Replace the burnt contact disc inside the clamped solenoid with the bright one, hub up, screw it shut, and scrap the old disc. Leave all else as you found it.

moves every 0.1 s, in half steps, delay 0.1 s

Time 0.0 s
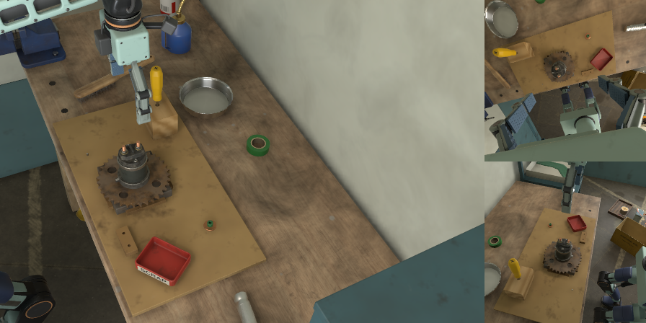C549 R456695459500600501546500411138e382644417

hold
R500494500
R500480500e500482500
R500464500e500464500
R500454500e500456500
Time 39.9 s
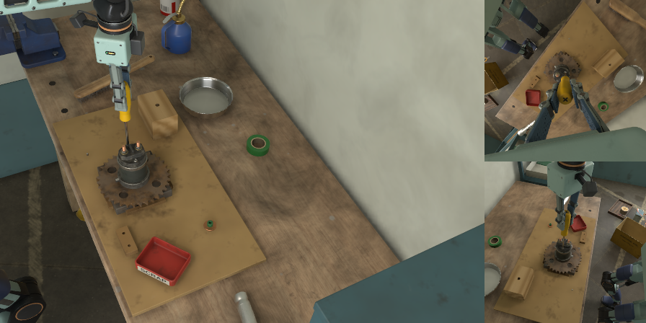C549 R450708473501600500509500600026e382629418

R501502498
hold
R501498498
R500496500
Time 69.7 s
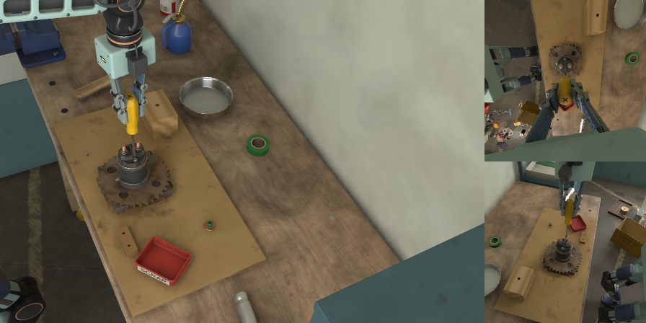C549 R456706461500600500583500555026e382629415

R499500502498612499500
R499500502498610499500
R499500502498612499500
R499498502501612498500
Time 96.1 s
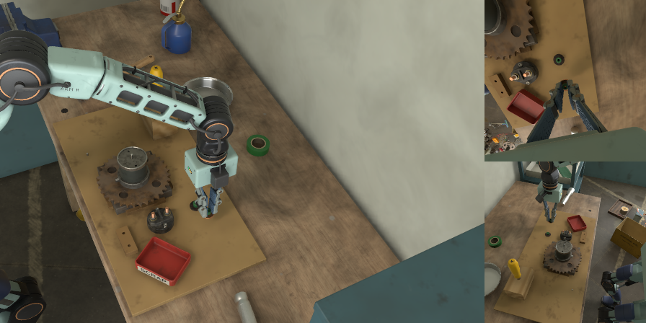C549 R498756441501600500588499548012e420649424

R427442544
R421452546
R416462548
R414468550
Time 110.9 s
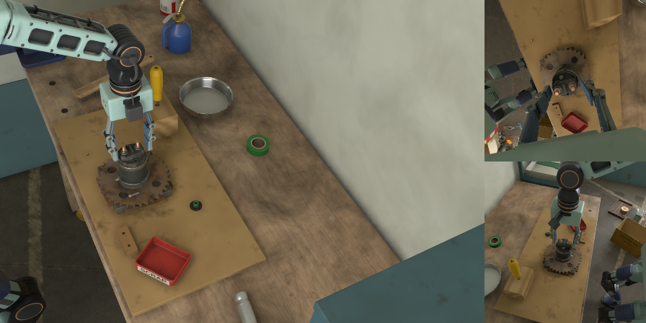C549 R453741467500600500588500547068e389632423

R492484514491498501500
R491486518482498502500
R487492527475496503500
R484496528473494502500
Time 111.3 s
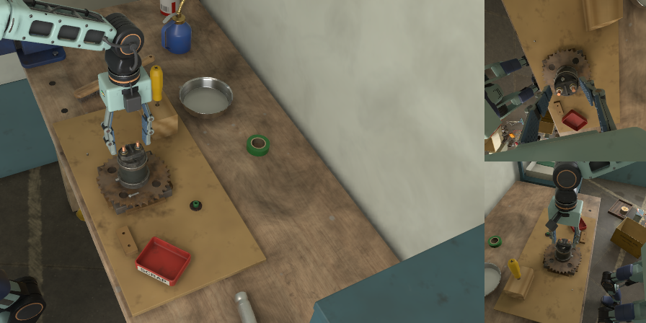C549 R451738470499600493588504547068e389633425

R488498525478496502500
R491498518484498502500
R494498509491498501500
hold
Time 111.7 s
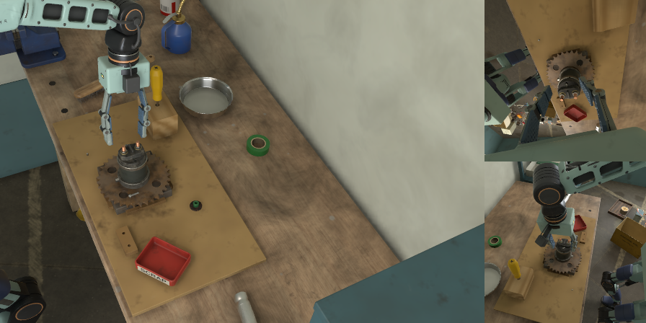C549 R449737475498597477586513549068e392637434

hold
hold
R500502500500500500460
R500500500500500500460
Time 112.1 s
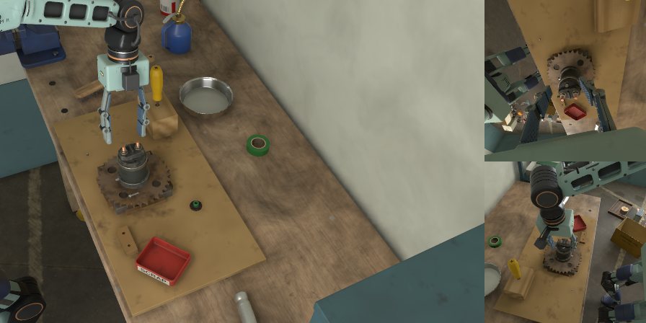C549 R448737475498597476586514549068e392637435

R500500500500500500460
R500500500500500500460
R500500500500500500472
hold
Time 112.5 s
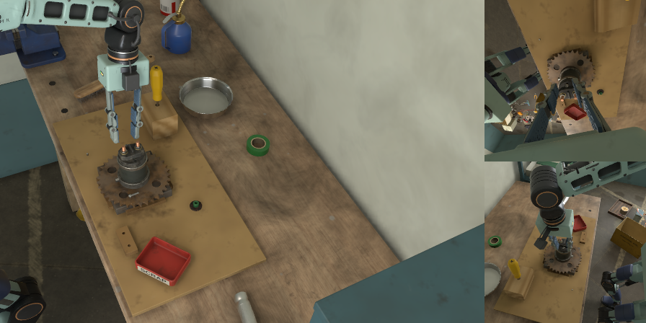C549 R448737475498597476586514549029e392637435

hold
hold
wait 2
R500502500504500500500
R501504498509500499500
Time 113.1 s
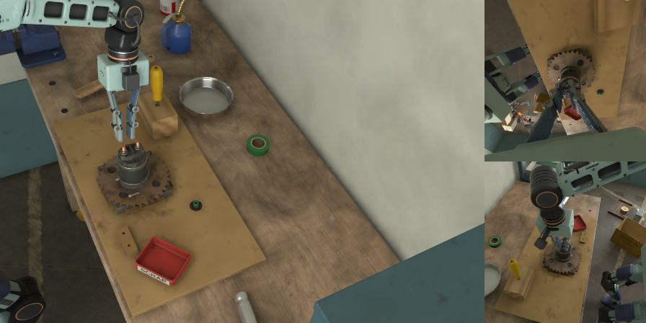C549 R448737476499597476586513549015e392637435

R501506496512500498500
R501508496512502498500
R501508498509502499500
R499508497506500500500
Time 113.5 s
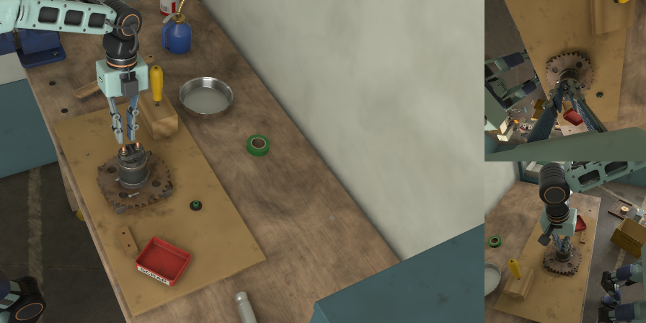C549 R449738475499599484587509549015e391635431

R499508497
R501508498503500499500
R500508500
hold
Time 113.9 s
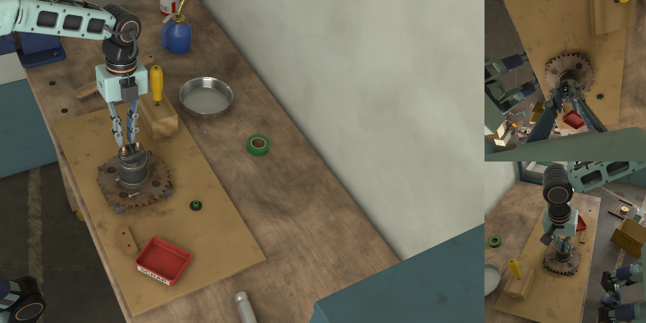C549 R449740474500599486587507550015e391635430

R500504500
R500504500
R501504498
R501504498
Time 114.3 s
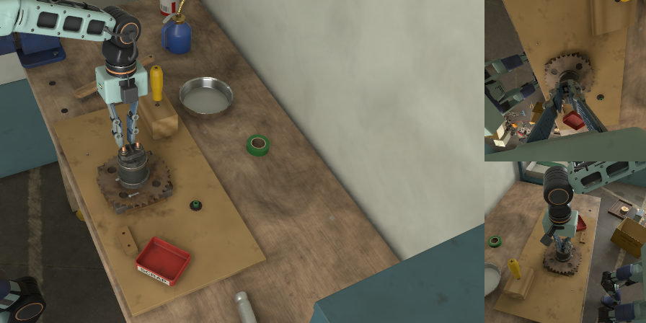C549 R449741474500599486587507549015e391635430

hold
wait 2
R498500499500500500485
hold
hold
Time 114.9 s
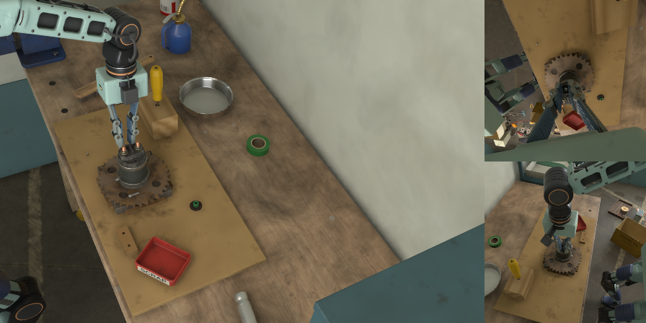C549 R449742474500599486587507549014e391635430

hold
hold
hold
hold
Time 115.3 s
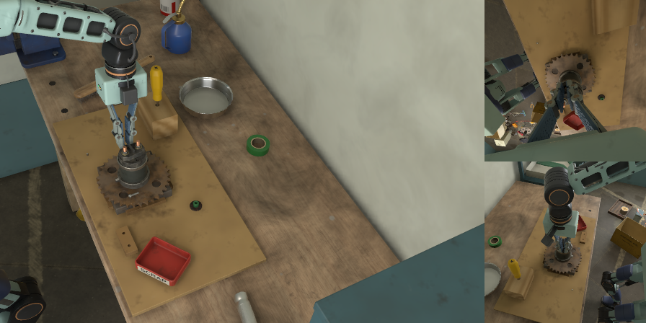C549 R448742474499599486587507549008e391635430

hold
hold
hold
hold
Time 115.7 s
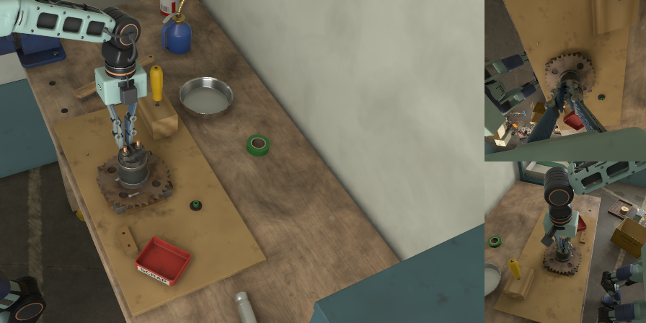C549 R448742474499599486587507549008e391635430

hold
R503498503
R502500501
R502502501
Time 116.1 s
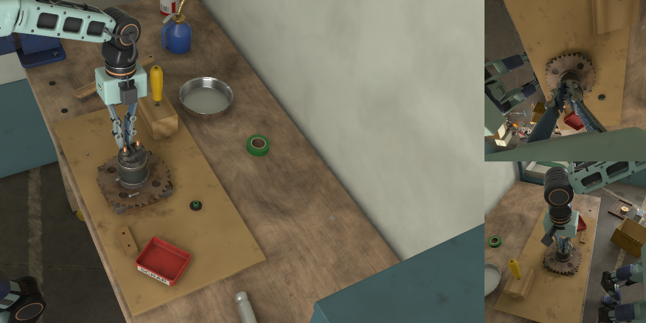C549 R448741474499599486587508549008e391635430

R502502501500500500500
hold
hold
hold
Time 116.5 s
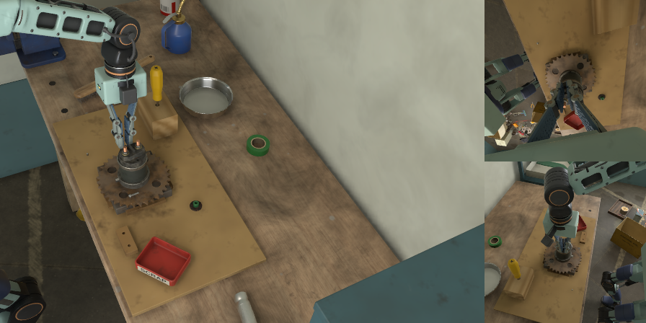C549 R448742474499599486587508549008e391635430

hold
hold
hold
hold
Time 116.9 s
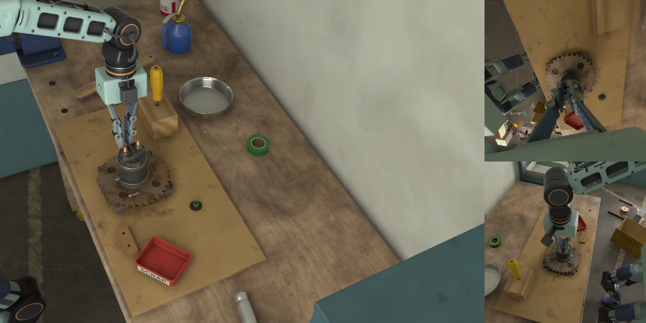C549 R448742474499599486587508549008e391635430

hold
hold
hold
hold
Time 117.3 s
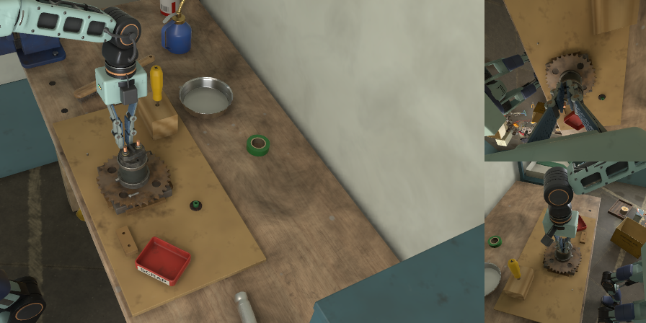C549 R448742474499599486587508549008e391635430

R504500501
R504498501
R503498503
R501496503
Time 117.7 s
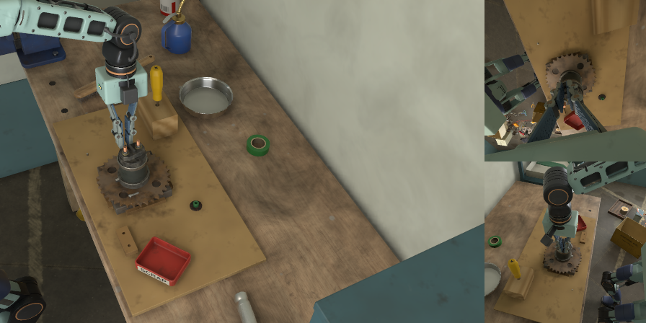C549 R448741474499599486587508549008e391635430

hold
R501496503
hold
hold
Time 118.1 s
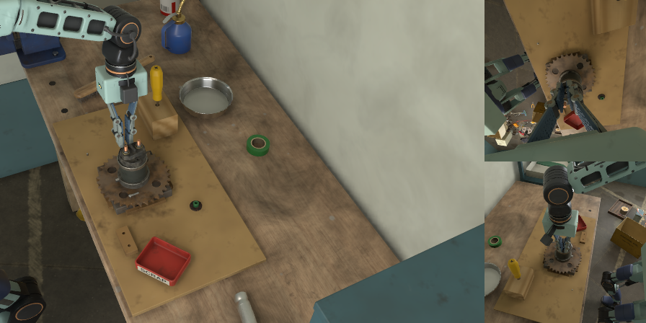C549 R448741474499599486587508549008e391635430

hold
hold
hold
hold
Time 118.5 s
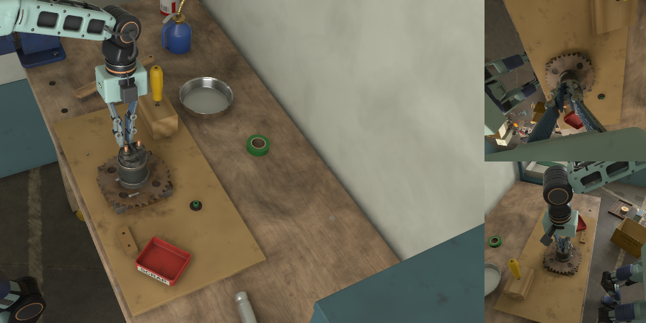C549 R448741474499599486587508549008e391635430

hold
hold
hold
hold
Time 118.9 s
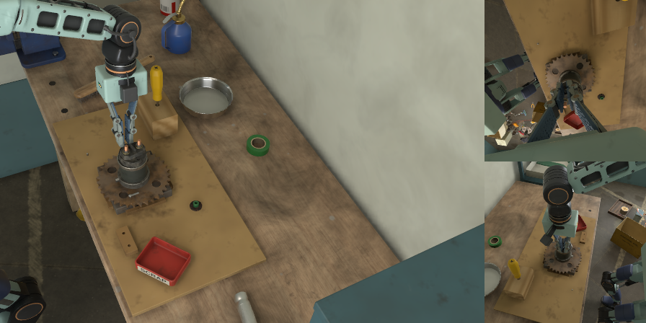C549 R448741474499599486587508549008e391635430

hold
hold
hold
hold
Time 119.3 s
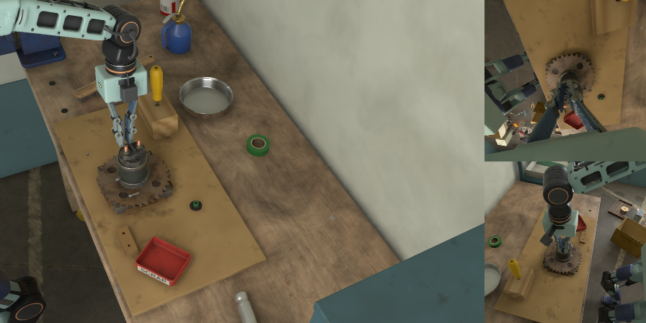C549 R448741474499599486587508549008e391635430

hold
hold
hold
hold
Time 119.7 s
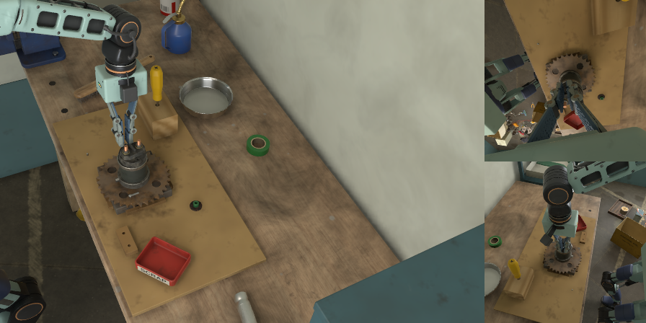C549 R448741474499599486587508549008e391635430

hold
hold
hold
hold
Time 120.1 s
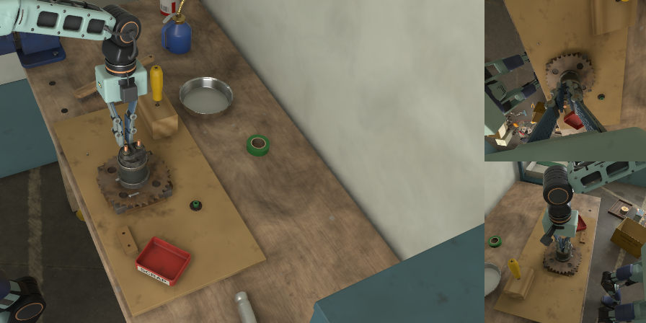C549 R448741474499599486587508549008e391635430

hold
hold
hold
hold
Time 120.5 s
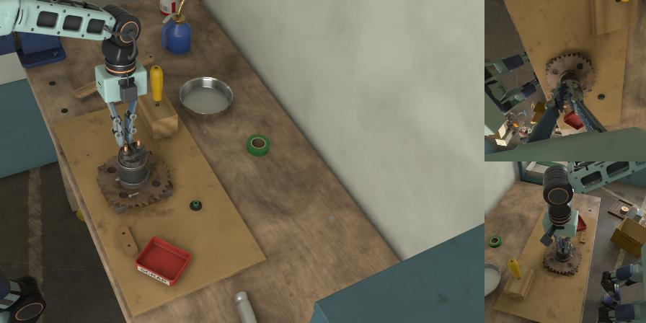C549 R448740474499599486587508549008e391635430

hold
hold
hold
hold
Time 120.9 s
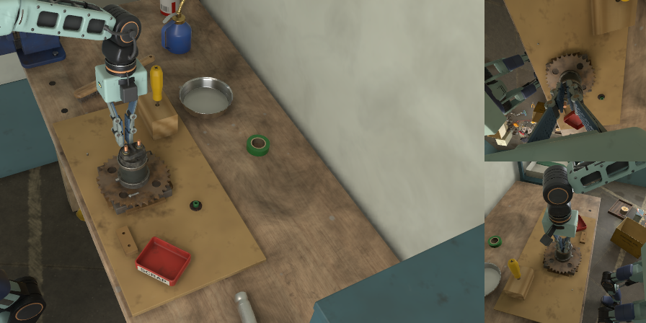C549 R448741474499599486587508549008e391635430

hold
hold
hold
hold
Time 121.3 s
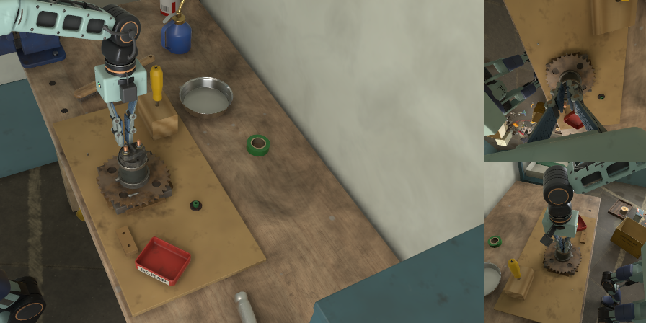C549 R448740474499599486587508549008e391635430

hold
R503502499
R501504498
hold
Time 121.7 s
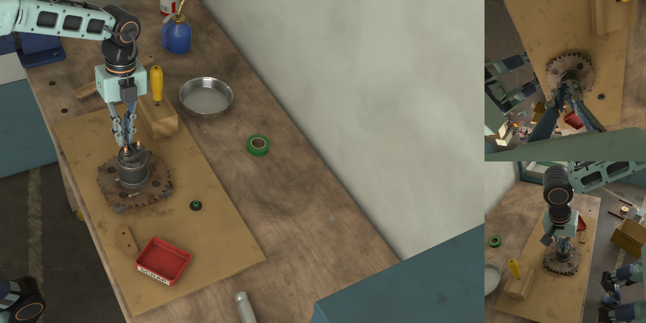C549 R448741474499599486587508549008e391635430

R503502499
R503502499
hold
hold
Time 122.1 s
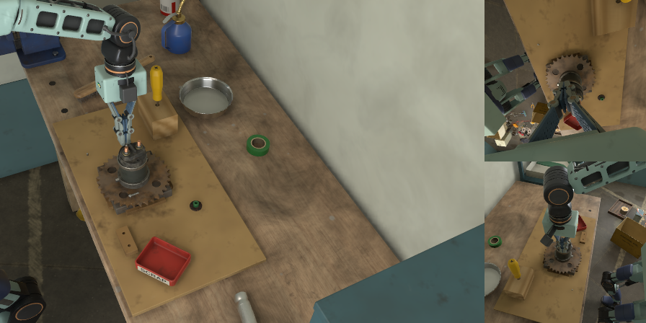C549 R448741475499599486587507549000e391635430

hold
hold
R501502498500498500515
hold
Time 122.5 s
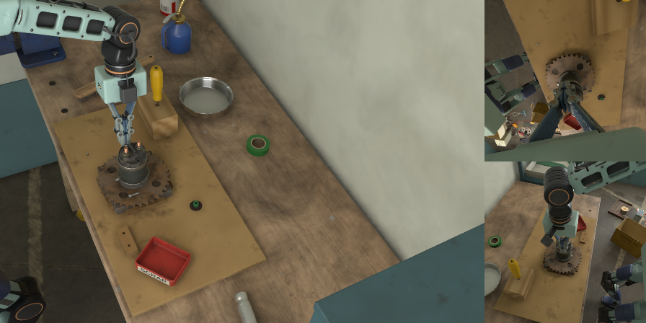C549 R448741475499599486587507549000e391635430

R501500498500500500500
hold
hold
hold
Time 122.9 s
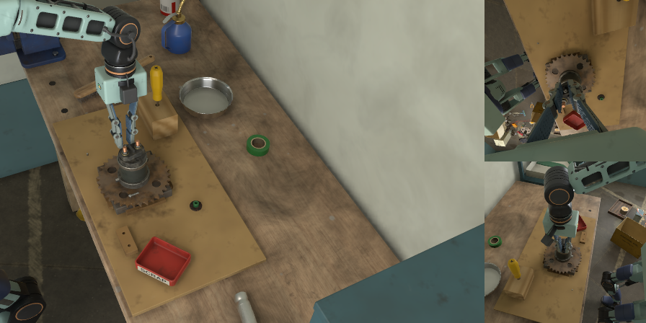C549 R448741474499599486587507549015e391635430

R500500500
hold
hold
hold
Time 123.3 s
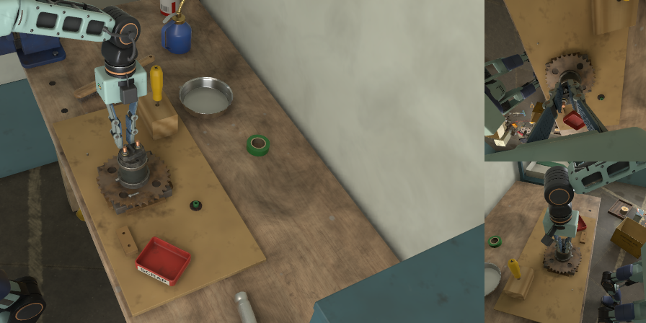C549 R448741474499599486587507550015e391635430

hold
hold
hold
hold
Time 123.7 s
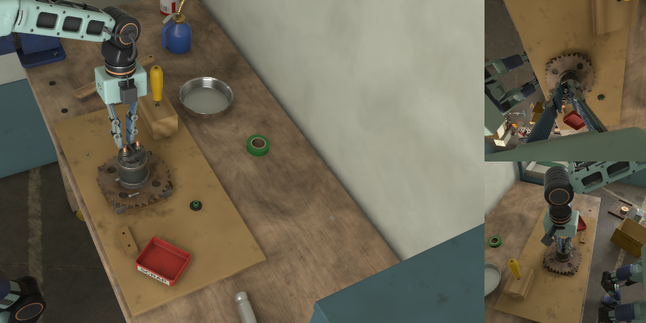C549 R448741474499599486587507550015e391635430

hold
hold
hold
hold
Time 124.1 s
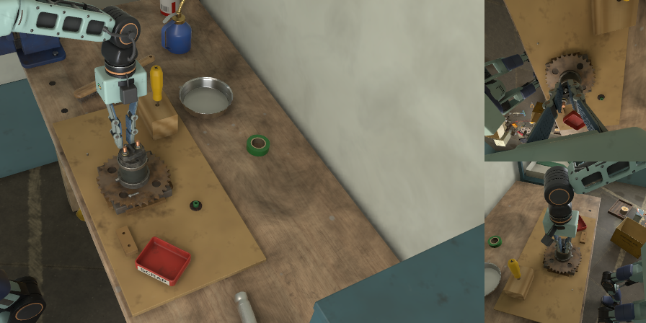C549 R448741474499599486587507550015e391635430

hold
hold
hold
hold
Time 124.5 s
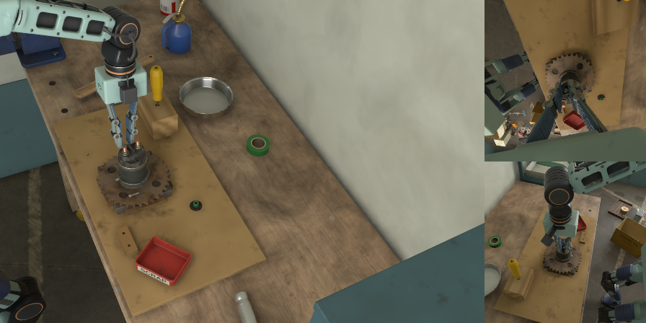C549 R448741474499599486587507550015e391635430

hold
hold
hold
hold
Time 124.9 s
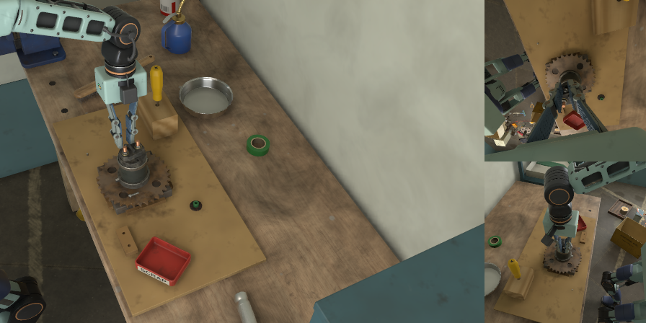C549 R448741474499599486587507550015e391635430

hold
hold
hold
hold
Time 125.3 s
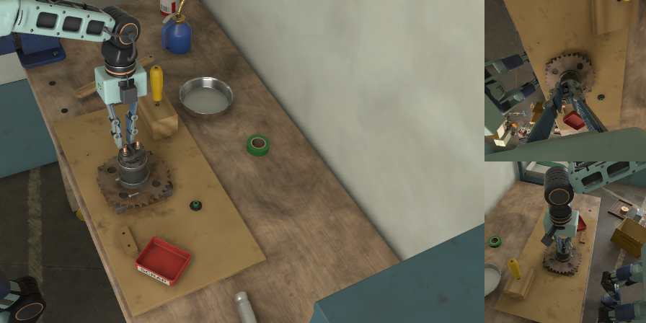C549 R448741474499599486587507550015e391635430

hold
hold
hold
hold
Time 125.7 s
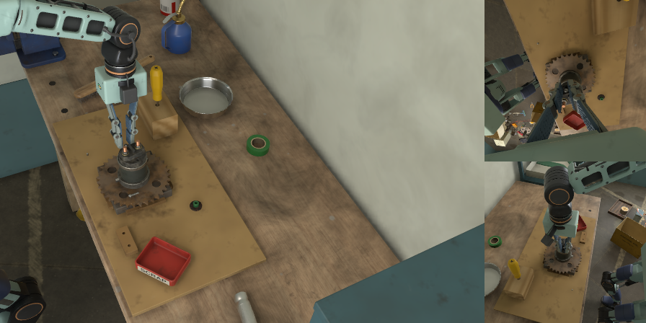C549 R448741474499599486587507550015e391635430

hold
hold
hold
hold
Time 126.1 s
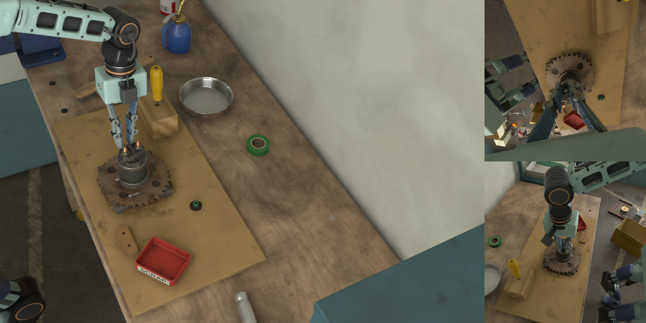C549 R448741474499599486587507550015e391635430

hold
R500490504
R500482506
R500480506
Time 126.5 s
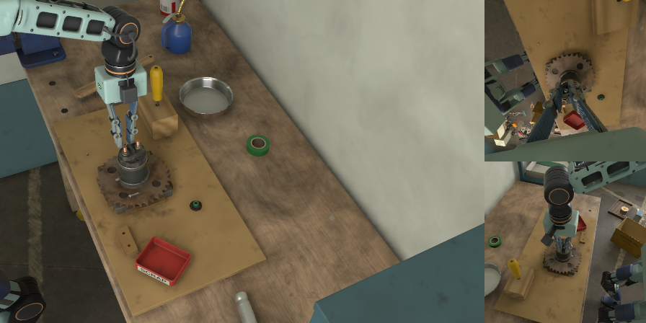C549 R448740474499599486587507550015e390635430

R500484506
R500490504
hold
hold
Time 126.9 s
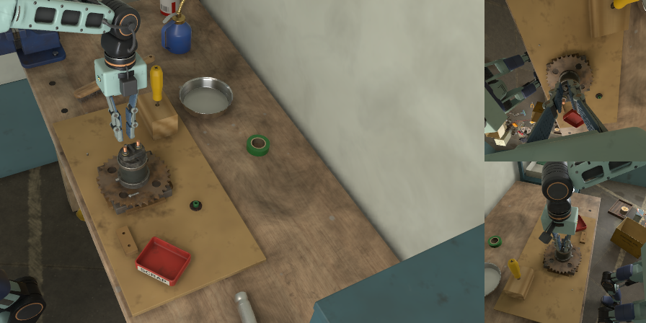C549 R448737476499599486587507550015e390634430

hold
hold
hold
hold
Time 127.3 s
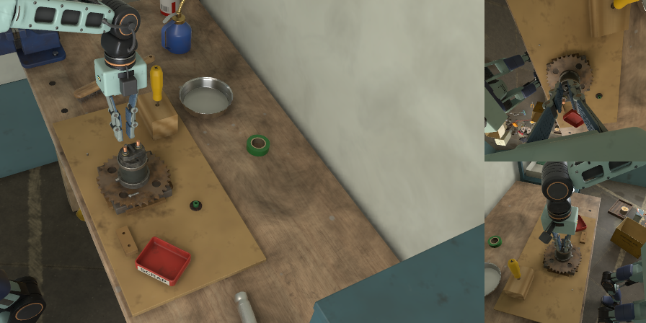C549 R448737476499599486587507550015e390634430

R501490498508490501540
R501480496515482500540
R506476490520478499540
R510478485519478501540
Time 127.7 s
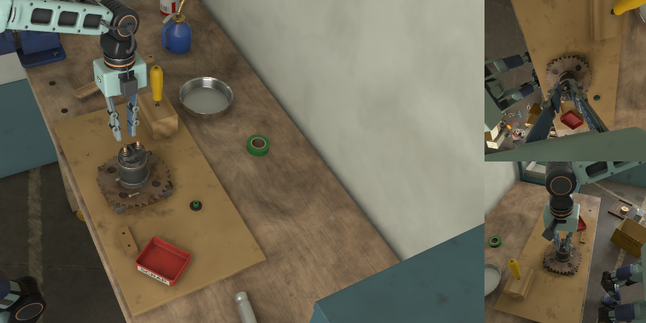C549 R448735475500600492583504556027e388633426

R520490471510486502530
R526504463
R521528469500500500500
R511542483
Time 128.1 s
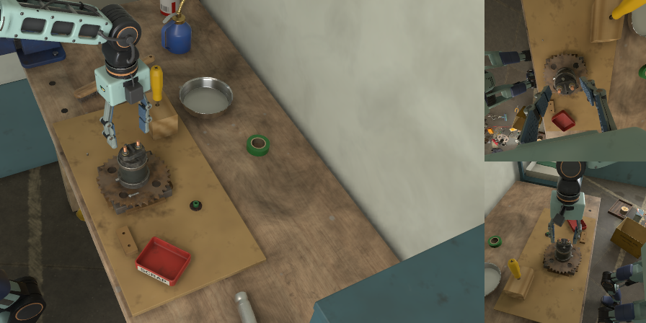C549 R452732470500600500577500564070e387631421

R503542493500500500500
R501532498
R500516500
hold
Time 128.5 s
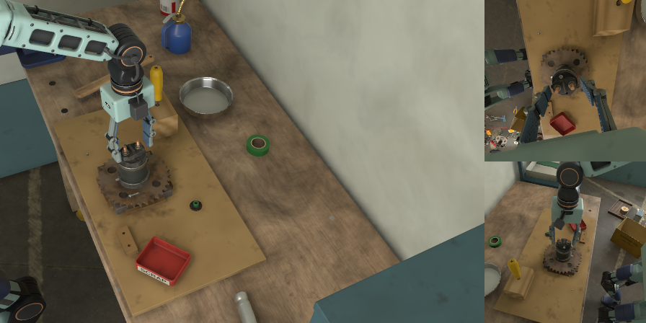C549 R454741467500600501577500564070e389632422

hold
hold
hold
hold
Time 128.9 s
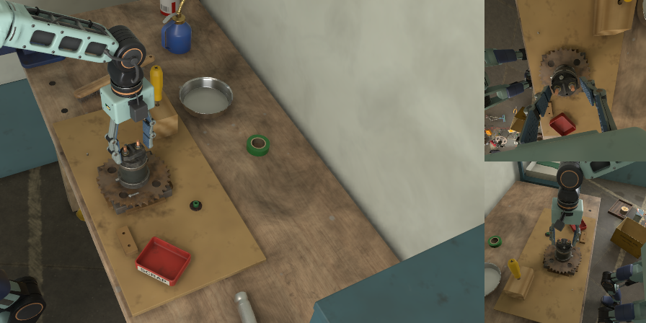C549 R454741467500600500577500564070e390632422

hold
hold
hold
hold
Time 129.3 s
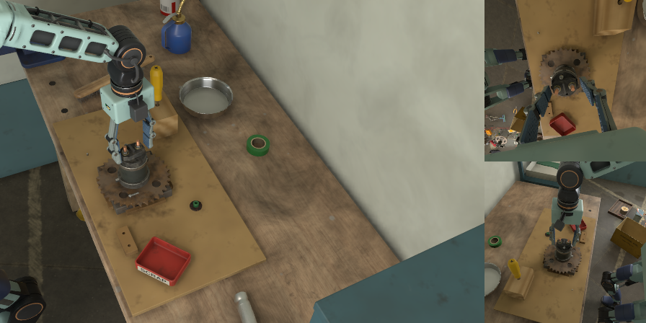C549 R454741467500600500577500564070e390632422

hold
hold
hold
hold
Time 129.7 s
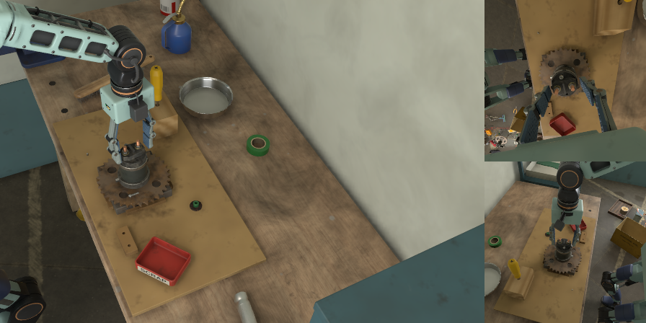C549 R454741467500600500577500564070e390632422

hold
R500502500500502500460
R498502499500504500460
R498500499500504500460
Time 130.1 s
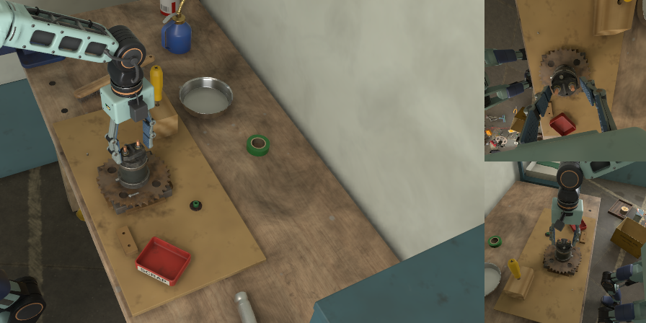C549 R454741467500600500577500564067e390632422

R500498500500502500460
R500500500500500500490
R500500500500500500490
R500500500500500500490
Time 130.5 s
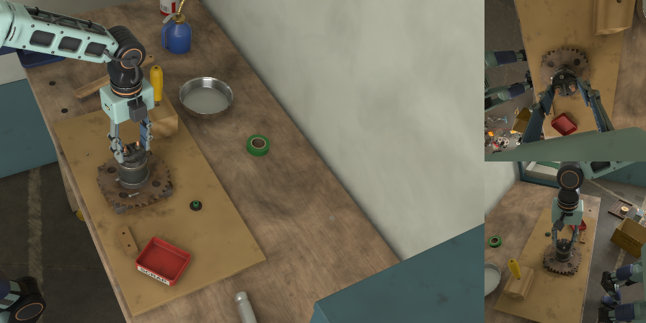C549 R453741467500600500578500563055e389632422

hold
hold
hold
R500498500500506500500
